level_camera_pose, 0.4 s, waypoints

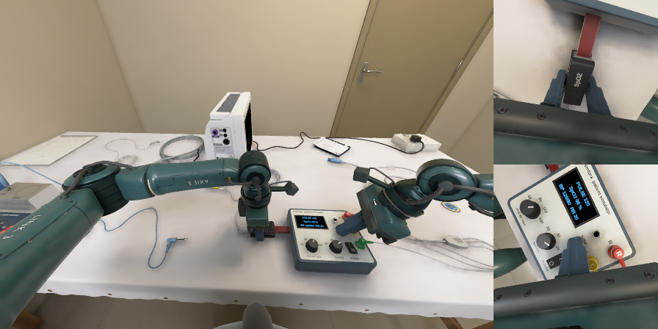R 233 364 250, -45 88 14, 30 0 95, 0. L 36 411 282, 10 100 0, -5 1 -100, 31. Base. Camera 425, 0 57 82, 100 0 0
R558591313455588514530500595000 L509603320510600500495501400031 B500500500

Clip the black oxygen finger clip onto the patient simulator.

R558592313455588514530500595000 L513602320512599501495501400020
